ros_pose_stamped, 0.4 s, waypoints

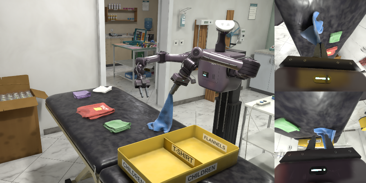R 532 -228 988, 15 67 -72, -99 15 -7, 31. L 521 68 1099, 32 -35 -88, 94 3 33, 3. Base. Camera 1455 1221 1576, -48 -82 -31, -86 50 2
right_pose: {position: {x: 0.5321, y: -0.2284, z: 0.9875}, orientation: {x: -0.616, y: 0.694, z: 0.218, w: 0.301}}
right_gripper: {position: 0.0309}
left_pose: {position: {x: 0.5207, y: 0.0679, z: 1.0994}, orientation: {x: 0.696, y: 0.675, z: -0.005, w: 0.245}}
left_gripper: {position: 0.0026}
base: {forward: 0.0000, left: 0.0000, turn_left: 0.000}

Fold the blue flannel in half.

right_pose: {position: {x: 0.5535, y: -0.2168, z: 0.9952}, orientation: {x: -0.605, y: 0.659, z: 0.289, w: 0.341}}
right_gripper: {position: 0.0356}
left_pose: {position: {x: 0.5552, y: 0.0656, z: 1.1847}, orientation: {x: 0.673, y: 0.676, z: 0.041, w: 0.296}}
left_gripper: {position: 0.0001}
base: {forward: -0.0001, left: 0.0000, turn_left: 0.000}
